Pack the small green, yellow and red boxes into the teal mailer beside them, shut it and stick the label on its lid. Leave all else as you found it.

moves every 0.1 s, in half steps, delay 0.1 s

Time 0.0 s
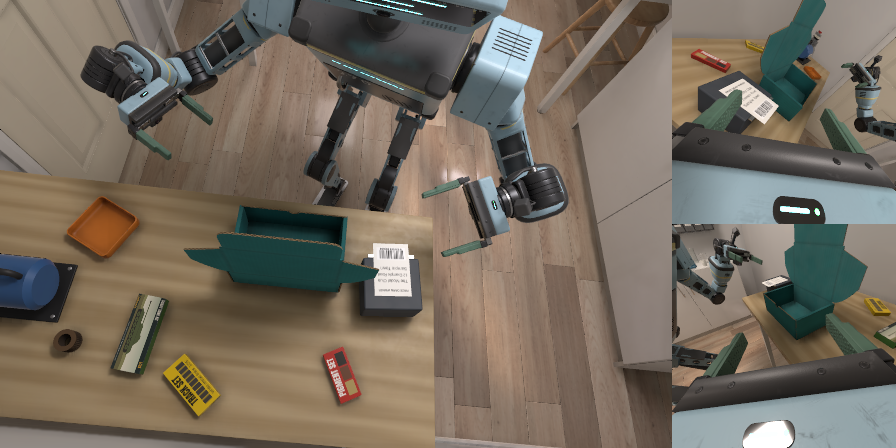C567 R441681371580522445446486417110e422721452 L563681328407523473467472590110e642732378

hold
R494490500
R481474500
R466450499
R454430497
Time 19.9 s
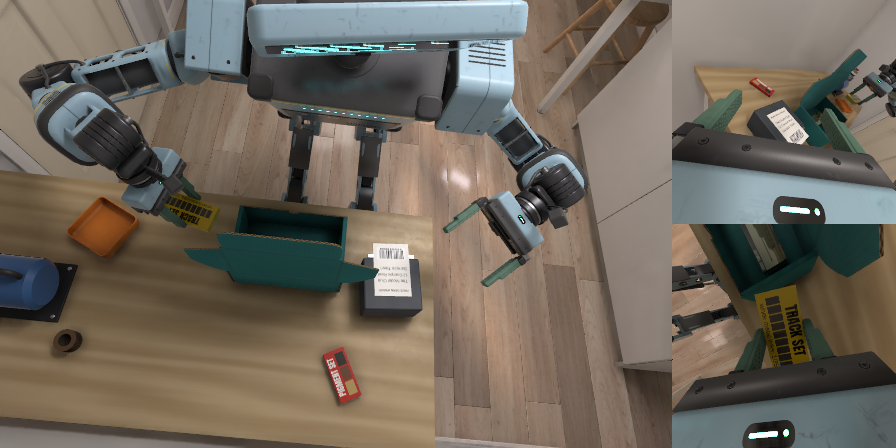C567 R444689334533594491469502405051e378672385 L573673309421523443439472574110e644714389

R609508484494482498500
R608514481494486500500e565522402
R606518481494488500500
R599518481494488498500
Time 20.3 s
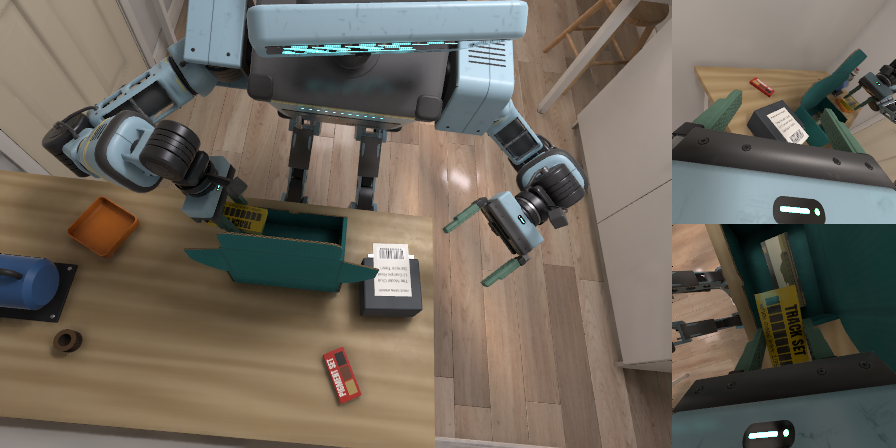C567 R468689332535594493483498401051e391679361 L573673309421523443439472574110e644714389

R593520481494490498500
R573518484496494499500
R548512489496496499500
R523504493
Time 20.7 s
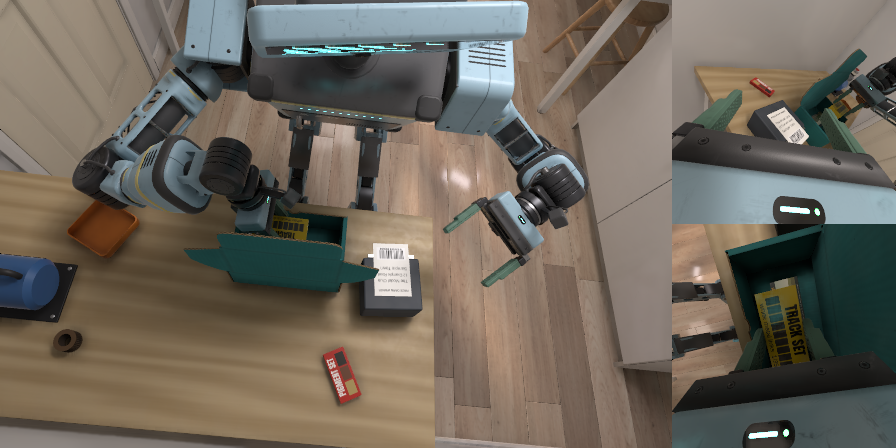C567 R490694328535593492492494401051e406683347 L573673308421523443439472574110e644714389

hold
R500500500500500500500
hold
R500502500
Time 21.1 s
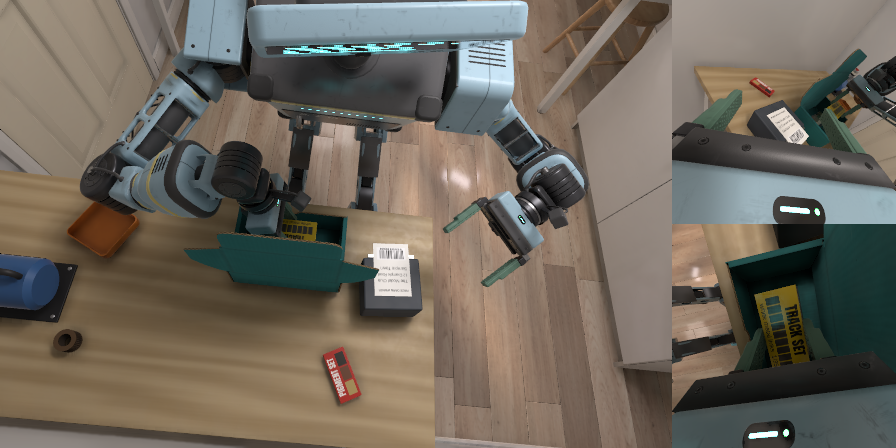C567 R493695327536593491492493401051e408683345 L573673309421523443439472574110e644714389

R499516497
R500536494
R499556489
R498566487
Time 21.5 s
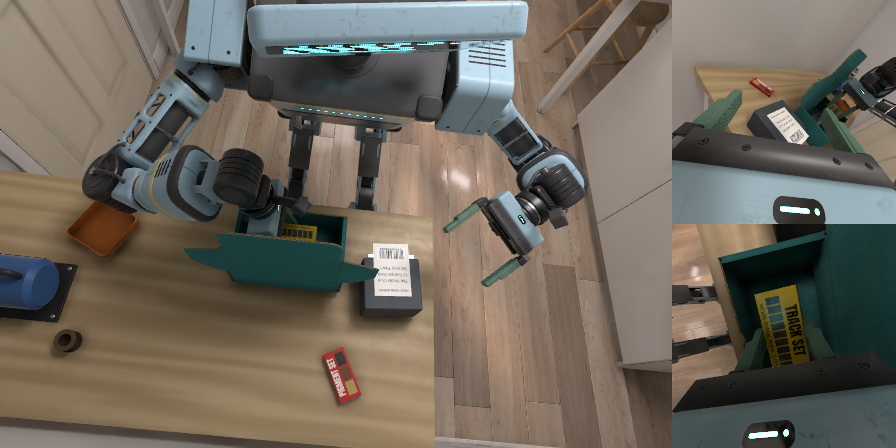C567 R493700326536593491493493401051e408686347 L573673309421523443439472574110e644714389

R498560489
R498548493
R501534496
R501524498500500500515
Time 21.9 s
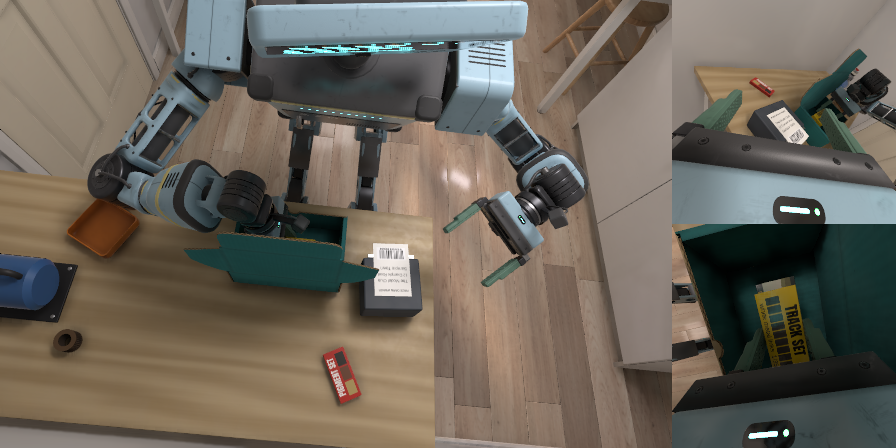C567 R493712324536593491492493401051e406692351 L573673309421523443439472574110e644714389

R500512500
hold
hold
hold
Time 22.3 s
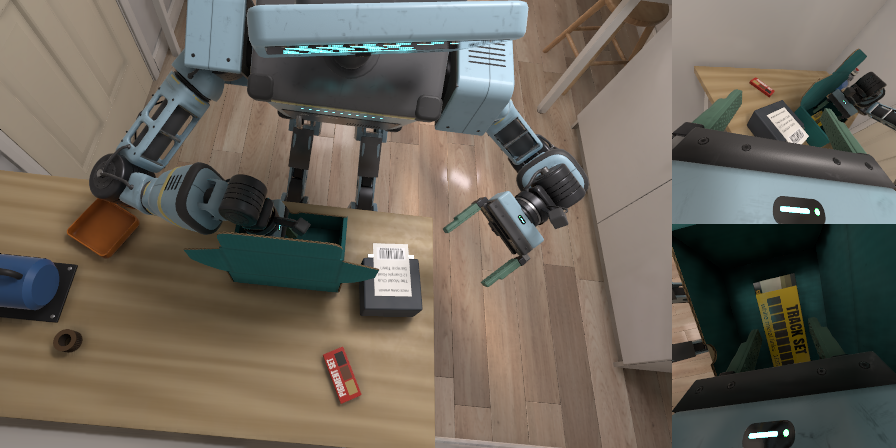C567 R493715324536593491492493401066e406694353 L573673309421523443439472574110e644714389

hold
R499482502 L490504486507496492469
R501462504 L480508472514490484500
R502452507 L474508466515488480500
R501448509 L474508466515488480500
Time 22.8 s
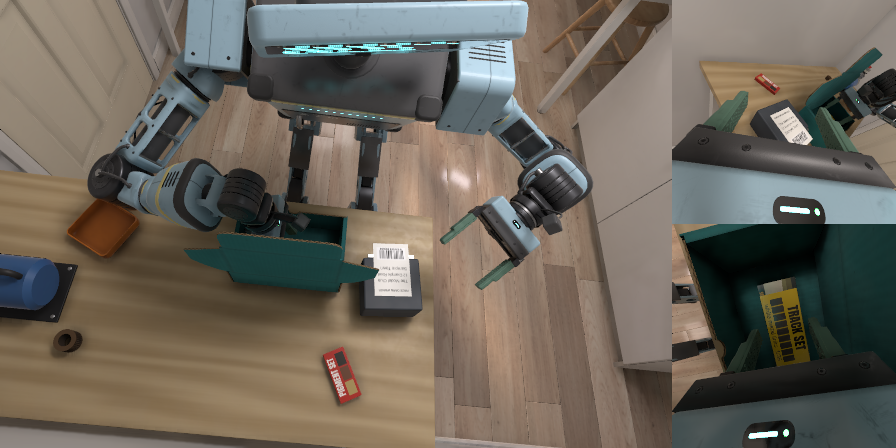C567 R493709325536593491492493401066e407692351 L570674305426533442433472569088e648708384

R500444506 L476508464518486479500
R493450508 L477508467518484479500e501444416
R482460511 L477508469518484479500e478470410
R475464513 L477508469518484479500
